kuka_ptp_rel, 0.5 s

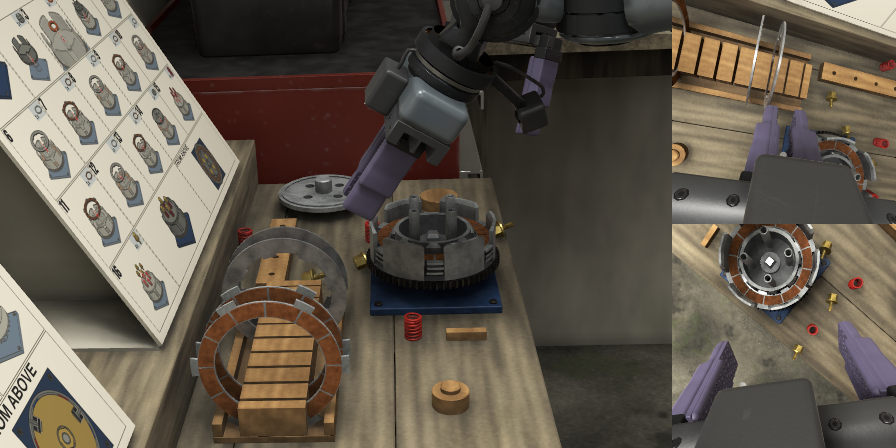R joints -13 -6 3 103 -45 -74 -10, 384 -128 152, 22 26 -94, 76 -64 0, 94. L joints 2 0 -32 84 19 -53 17, 502 46 137, 54 -9 -84, 3 -99 12, 13. Torso joints 786. Base. Camera 472 873 468, 6 -92 -40, -100 -5 -5

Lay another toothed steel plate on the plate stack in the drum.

L: PTP_REL {A1 6.47, A2 -0.27, A3 -2.56, A4 -6.45, A5 2.75, A6 -4.28, A7 -2.78}
